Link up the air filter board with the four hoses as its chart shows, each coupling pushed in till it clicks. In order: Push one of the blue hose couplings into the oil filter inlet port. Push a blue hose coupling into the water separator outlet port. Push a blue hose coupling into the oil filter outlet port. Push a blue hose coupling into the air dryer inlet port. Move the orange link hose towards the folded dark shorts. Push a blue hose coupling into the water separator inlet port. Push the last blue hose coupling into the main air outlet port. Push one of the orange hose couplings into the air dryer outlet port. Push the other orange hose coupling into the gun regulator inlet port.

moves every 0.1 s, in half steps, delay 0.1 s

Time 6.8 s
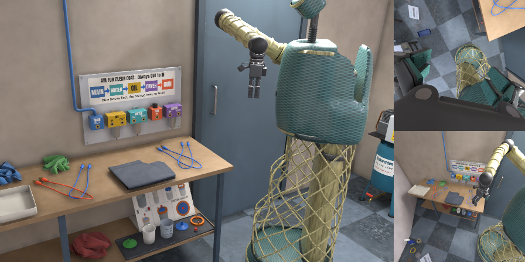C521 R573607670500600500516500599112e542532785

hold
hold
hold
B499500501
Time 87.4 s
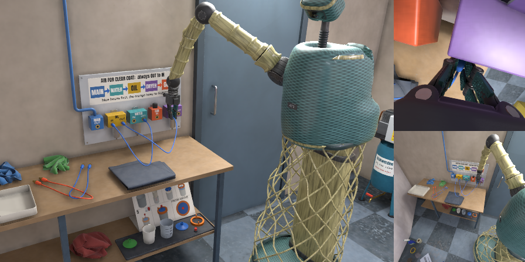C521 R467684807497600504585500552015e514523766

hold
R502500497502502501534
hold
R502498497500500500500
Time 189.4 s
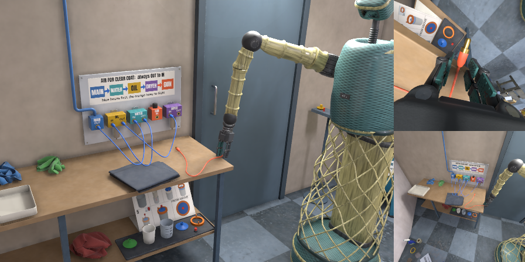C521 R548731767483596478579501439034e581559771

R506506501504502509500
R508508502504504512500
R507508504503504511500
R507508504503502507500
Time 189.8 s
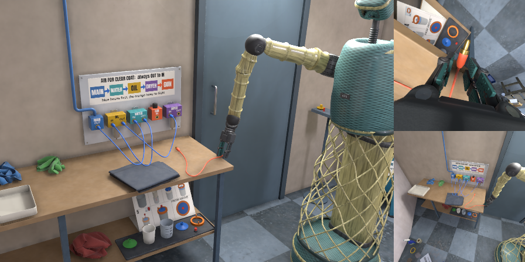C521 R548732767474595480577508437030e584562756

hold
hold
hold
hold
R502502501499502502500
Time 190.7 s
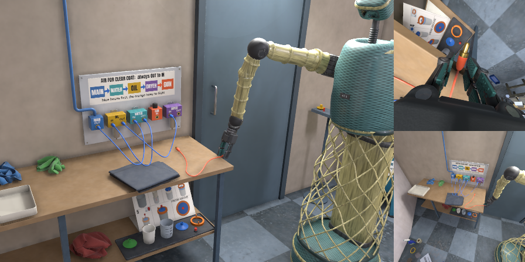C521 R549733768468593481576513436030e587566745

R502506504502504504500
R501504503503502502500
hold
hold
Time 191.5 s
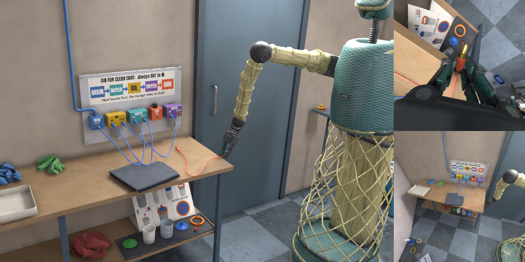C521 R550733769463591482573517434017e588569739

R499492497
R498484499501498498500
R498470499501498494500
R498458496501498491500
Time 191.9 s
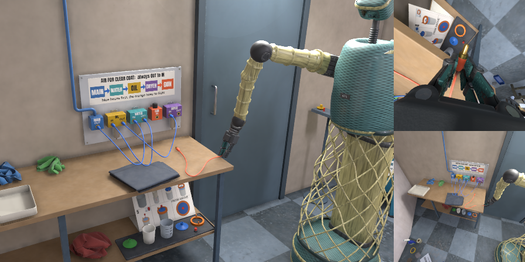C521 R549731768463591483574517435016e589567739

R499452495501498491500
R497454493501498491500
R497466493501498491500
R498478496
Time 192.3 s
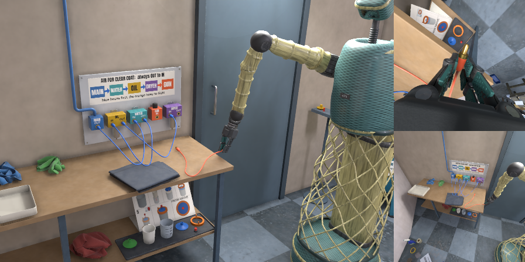C521 R549722767469594483576513436016e589554747

R498490499
hold
hold
R500488496501496498500
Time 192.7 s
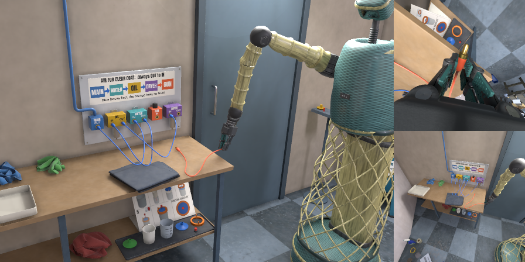C521 R549719767472594483576512436016e589550751

R495476492502492497500
R492458486501484494500
R491444480502480492500
R490450485504482493500e500442619
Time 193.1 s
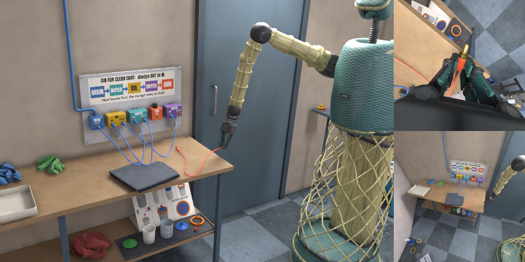C521 R548714765475595483581510442016e589544758

R494466491503488495500e497464608
R498476492500492496500e497480585
R495478490501492498500e501484552
R494476491501492498500e510484483
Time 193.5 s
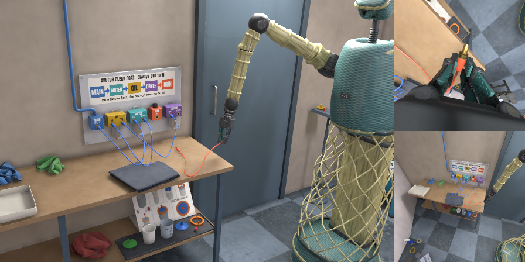C521 R546706762481597483587508451016e589535779

R496474491502492497500e520484425
R497474489502490497500
R494468487505488496500e526484415
R488442481506478494500e542472397
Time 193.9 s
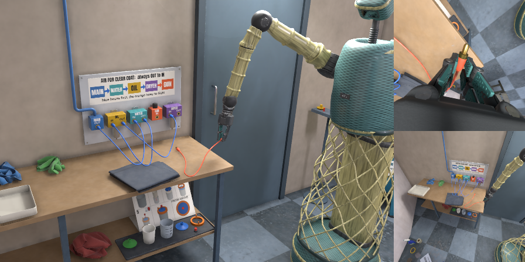C521 R545701761484597483590507456016e592531770

R483418473508470491500e558466381
R485408467512468488500e565470382
R482406464511468490500e562474397
R480406460509468494500e559476419
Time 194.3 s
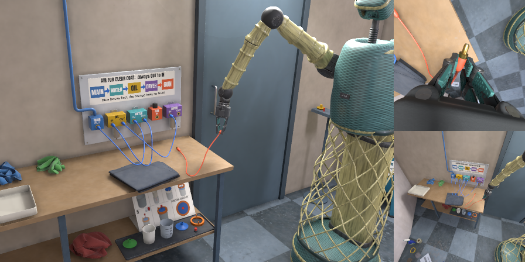C521 R542685756493599486597503475016e604525748

R478406456506468494500
R475404449505470496500
R473400441501472498500
R472400434500474500500
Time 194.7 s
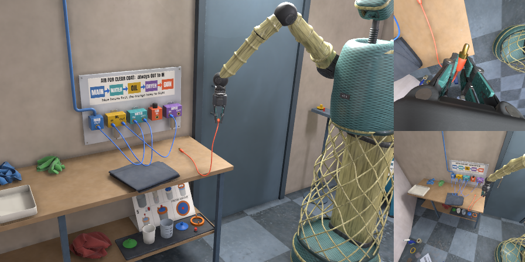C521 R538667748499600491600500496016e616519734

R472400434500474500500
R472402434500472500500
R471402436498472499500
R471402436498472499500e524484491
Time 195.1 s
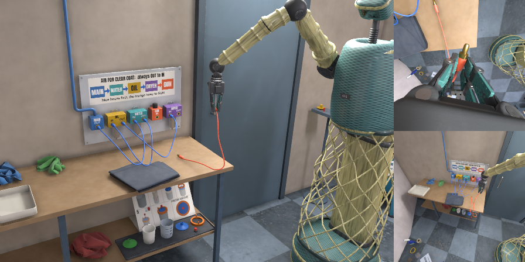C521 R533645734501600492599500516016e625512729

R473408441498474499500
R472428457500474500500
R471456487500474500500
R468496522498478499500
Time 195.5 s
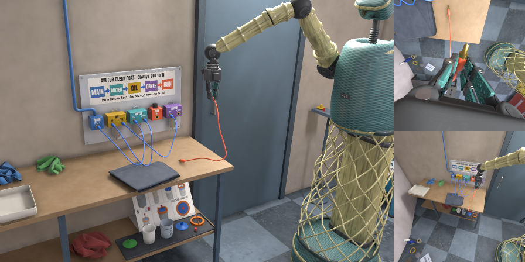C521 R526623720503600493592500539016e629510728

R467530555497482501500
R467554578497488501500
R469566589500494500500
R467572592
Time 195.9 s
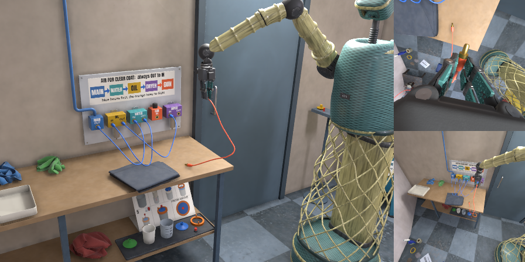C521 R519628730505600492586500551016e620512737

R467572592
R467570592
R469570593e446542547
R469570593e448546548
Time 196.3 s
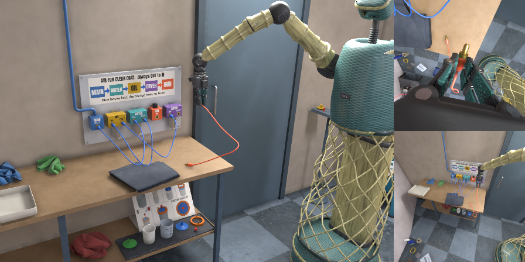C521 R511643749505600493586499552016e607520748

R469570593e448550555
R467570592e449554558
R467568592
R468568591
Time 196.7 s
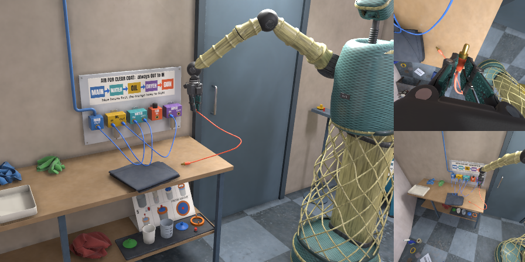C521 R504657767505600493586500552016e595531759

R469566586
R467562581
R467556574
R469548566
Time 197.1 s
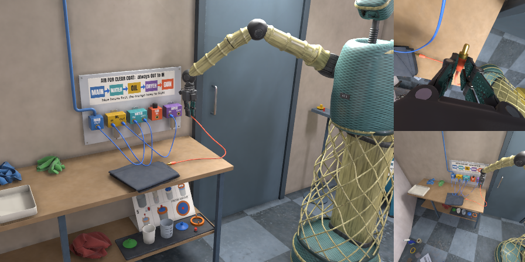C521 R495674789505600493586499552016e585545772

R470536557
R475522545
R481512535
R489504522
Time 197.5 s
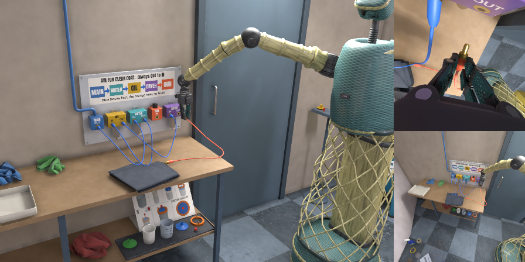C521 R488683802505600492586500552016e580556782

R495500511
hold
R501496498
hold
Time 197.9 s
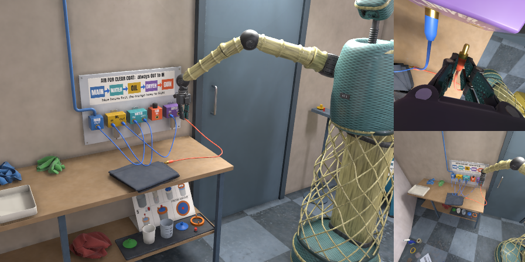C521 R486684805505600492586500552016e579559784

hold
R502498501
R500496504
R498494508
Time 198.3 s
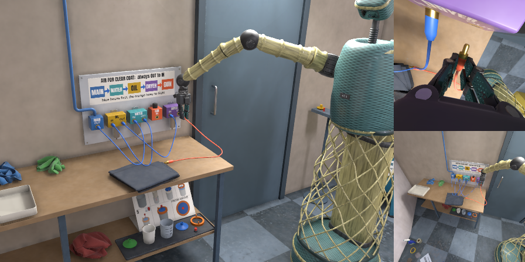C521 R486684805505600493586500552016e579559784

R498494508
R499496509
R498496511
R497496510
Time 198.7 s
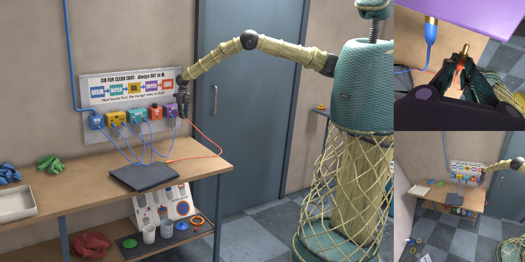C521 R485683807505600493586500552016e579559786

R495496509
R495498509
R497498510
R497498510
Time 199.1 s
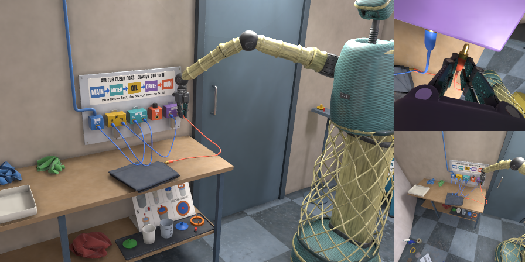C521 R484683810505600493586500552016e579560787

R497496510
R496496507
R496498507
R495498509
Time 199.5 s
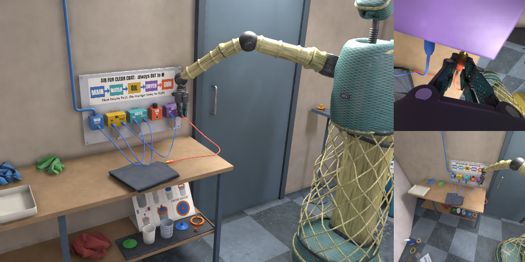C521 R482682812505600492586500552016e578562789

R497498510
R497498510
R495500511
R492500514
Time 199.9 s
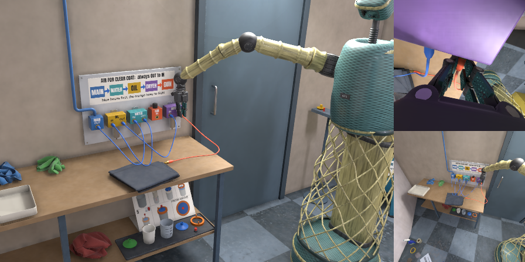C521 R482682813505600492586500552016e578563790

R491500515
R491500515
R491500515502500501500
R489500519
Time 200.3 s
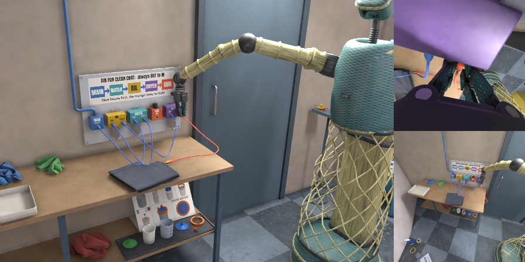C521 R481682815506599492586500552016e577565792

R486500522
R487500525
R484500530
R482502534
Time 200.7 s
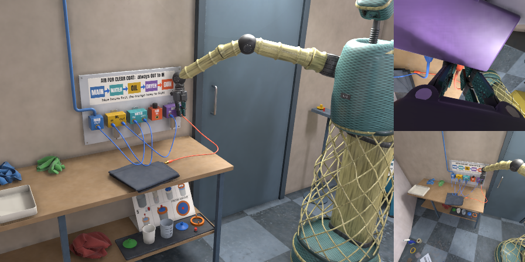C521 R480682815506599491586499551016e577567793

R483502532
R498502503502502501500
R499502502
hold
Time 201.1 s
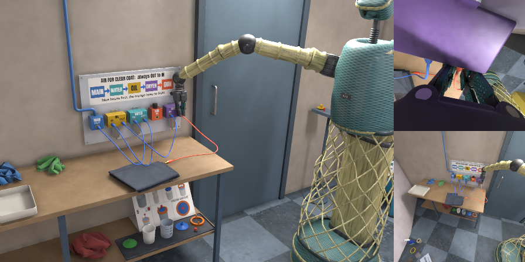C521 R480682816506599492586500551016e577567793

hold
R500502504500500500500
hold
R502500501502500501500
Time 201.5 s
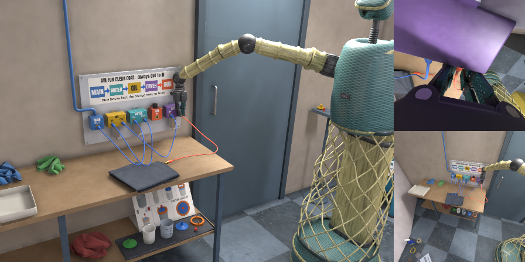C521 R480682816506599492586500551016e577566793

R504500498
R505500496
hold
R505500496
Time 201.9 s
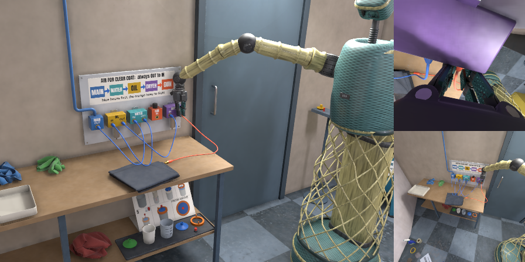C521 R480682816505600492586500552016e577565793

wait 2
R502500497500500500532
R502498497
R502490497
R503480495
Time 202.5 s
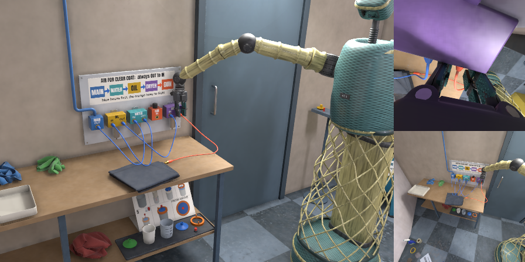C521 R480683815505600492585500552042e577565792

R509466489
R515458479502502501500
R524460461
R533468445
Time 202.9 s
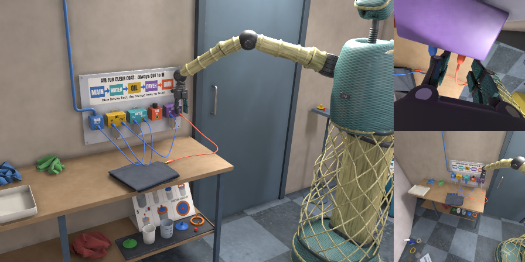C521 R482677813504600492586500551048e579558790

R537476436
R538484437
R530492450
R518496466
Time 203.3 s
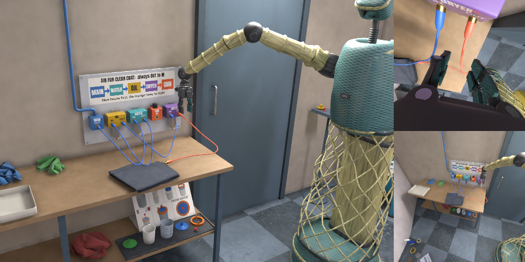C521 R489671801504600493586500551048e583547781

R508498484
hold
R501498498
hold
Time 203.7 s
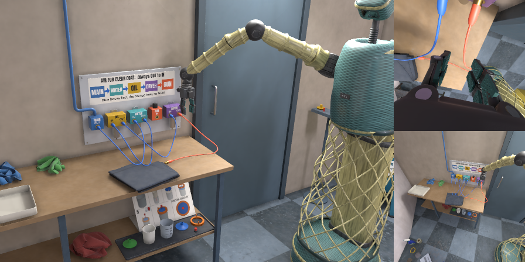C521 R492671796504600493586500551048e585545778

R502498501
B506500501
B518500501
B529500500
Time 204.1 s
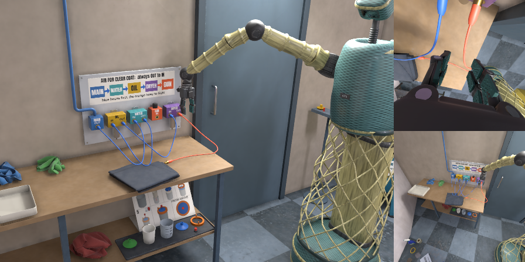C521 R491671796504600493586500551048e584545778

B539500500
B547500500
B551500500
B553500500
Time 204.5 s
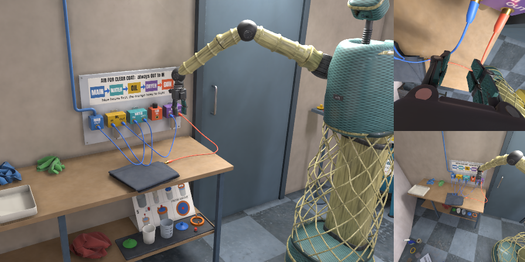C521 R477671787504600493586500551048e570545769

B552500500
B547500500
B539500500
B529500500
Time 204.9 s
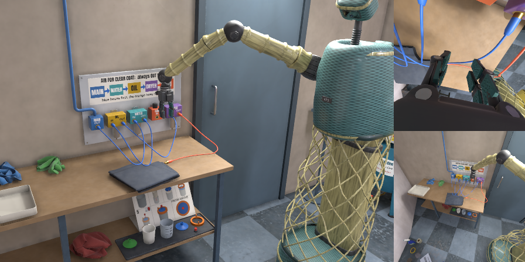C521 R458671775505600493586500551048e552545757

B518500500
hold
hold
hold
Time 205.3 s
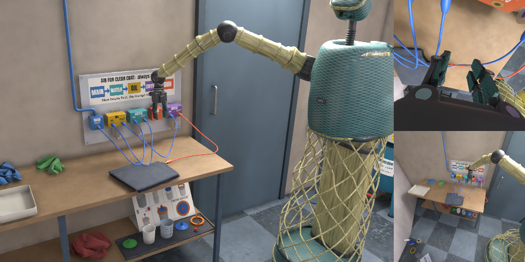C521 R451671771505600493586499551048e544545753

hold
hold
hold
hold
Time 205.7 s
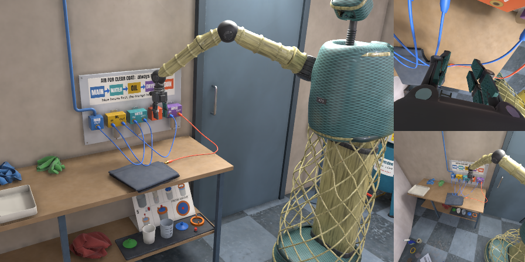C521 R451671771504600493586500551048e544545753

hold
hold
hold
R505504496500492500500
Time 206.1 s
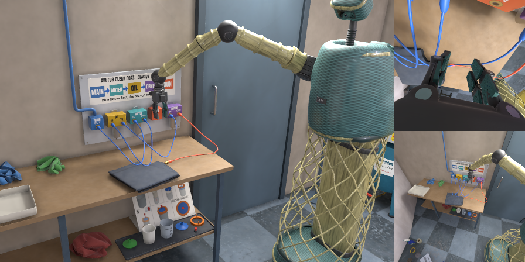C521 R452671771504600493586500551048e545545753

R512510491502484501500
R524520484502470501500
R532528475502458501500
R539538470503446502500
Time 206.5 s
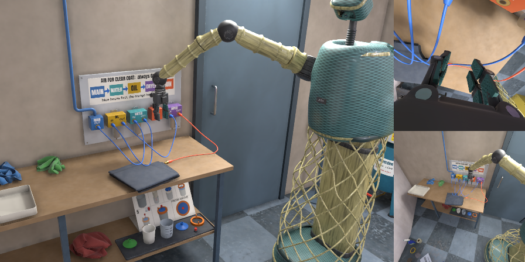C521 R454674769505600494579500562048e545544752

R544544466502438504500
R547548465501434503500
R549546466501434503500
R547546465502434504500
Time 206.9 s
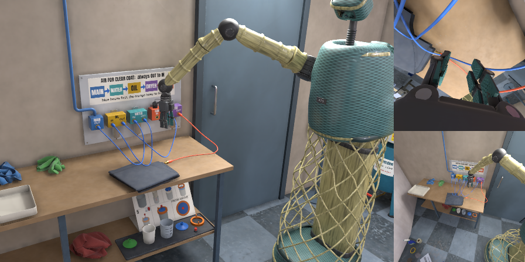C521 R463683762504600498544500590048e546542752

R545546464501434503500
R544550466501434503500
R539552470500434504500
R532558478498434503500
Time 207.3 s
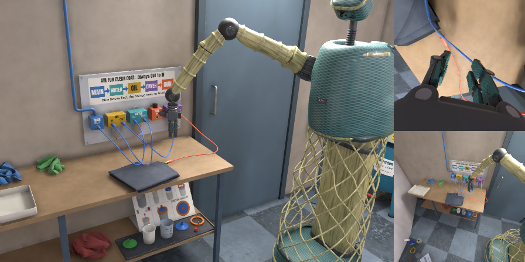C521 R473694755502600501495500600048e545542754

R525560482498436503500
R519560488498442503500
R512552491498452503500
R509536494497466501500
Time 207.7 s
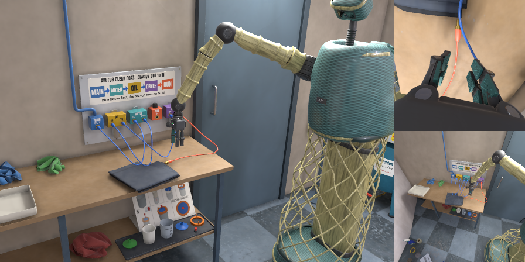C521 R479707751498600500449500586048e542548759

R507520497497480501500
R504508498499490502500
hold
R501498498
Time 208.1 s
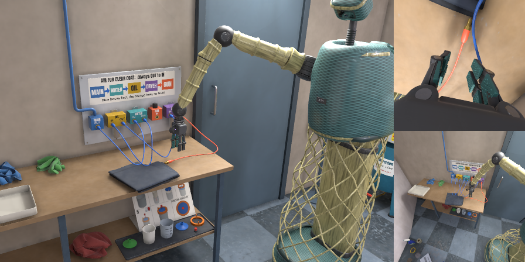C521 R480713750498600498434500575048e541552763

hold
R500500500500500500480
R503508499
R505516499501502498500
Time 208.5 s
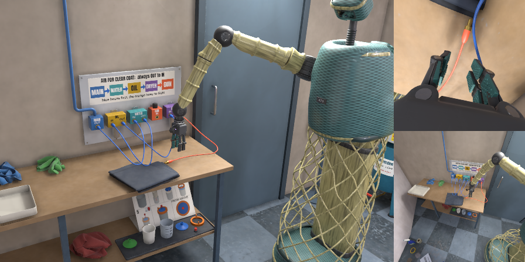C521 R480713750498600498434500575048e541553763

R508530498
R508540498501502498500
R504542498501502498500
R500540496
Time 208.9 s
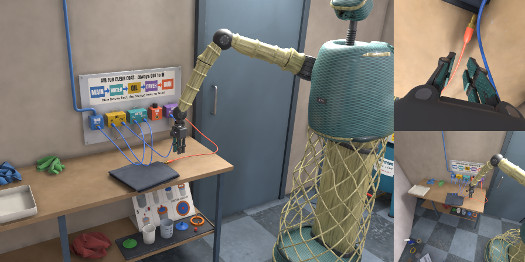C521 R481719750499600499435500576028e539558762

R499534497
R499530497502500501500
R494524494
R488518488500500500500
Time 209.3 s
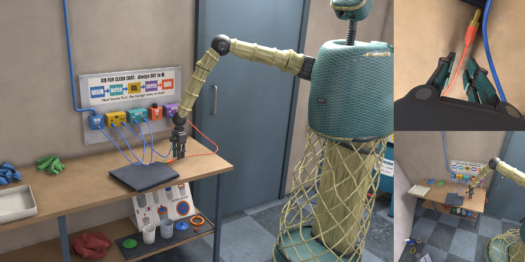C521 R481728750499600499435500576028e537565760

R481510486
R475504483
R470500480
R471500478
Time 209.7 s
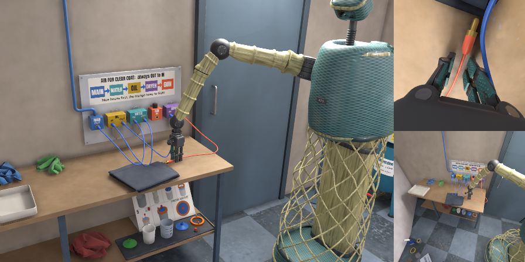C521 R477730747500600499435500576028e537570758

R478502482
R484504488
R491504495
R495506497
